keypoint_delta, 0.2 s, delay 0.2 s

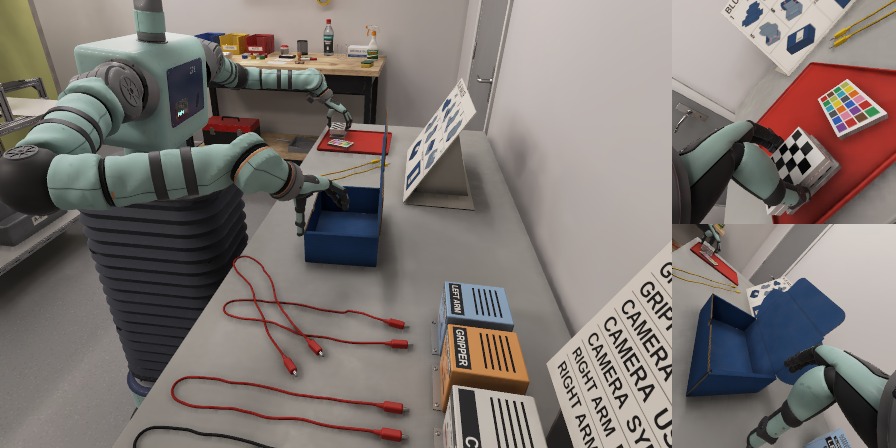R -23 381 678, 20 97 16, 76 -26 60, 81, tips 13 -11 103, 17 89 104, 4 90 105. L 15 496 1599, 2 100 0, -99 2 15, 51, tips 13 -7 105, 17 -70 105, 3 -71 105. Base. Camera 532, 0 50 86, 100 -1 0

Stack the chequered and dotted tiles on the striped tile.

R500500500t500500500i500500500m500500500 L501511499495500500504500500t500501500i500499500m500499500
